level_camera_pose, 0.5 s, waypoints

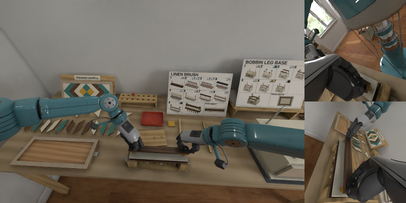R 146 506 248, 1 100 0, -83 1 56, 20, tips 15 29 124, 21 65 125, 4 63 124. L -89 504 262, -1 100 0, -84 -1 54, 19, tips 14 -29 124, 21 -64 125, 4 -63 124. Base. Camera 1425, 0 67 74, 100 0 0
R537627312501600500417501556020t500500500i500500500m500500500 L478626316499600500416499554019t500500500i500500500m500500500 B500500500

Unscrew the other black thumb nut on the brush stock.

R537626312500600500401500490005t502516496i500487496m500498499 L478626315499600500401499486005t505484496i499511497m500501499
